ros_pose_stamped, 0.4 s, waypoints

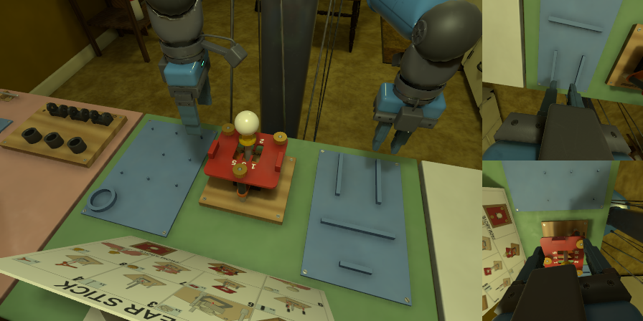R 378 -88 212, 0 1 -100, -99 -15 -1, 78. L 312 276 147, 0 0 -100, -1 -100 0, 24. Base. Camera 738 123 558, -59 -22 -77, -28 96 -6
right_pose: {position: {x: 0.3784, y: -0.0880, z: 0.2119}, orientation: {x: -0.758, y: 0.652, z: 0.000, w: 0.004}}
right_gripper: {position: 0.0778}
left_pose: {position: {x: 0.3123, y: 0.2760, z: 0.1466}, orientation: {x: 1.000, y: -0.004, z: -0.001, w: 0.001}}
left_gripper: {position: 0.0237}
base: {forward: 0.0000, left: 0.0000, turn_left: 0.000}

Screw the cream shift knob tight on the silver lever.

right_pose: {position: {x: 0.3690, y: -0.1539, z: 0.2138}, orientation: {x: -0.758, y: 0.652, z: -0.002, w: 0.001}}
left_pose: {position: {x: 0.3122, y: 0.2760, z: 0.1467}, orientation: {x: 1.000, y: -0.004, z: -0.001, w: 0.001}}
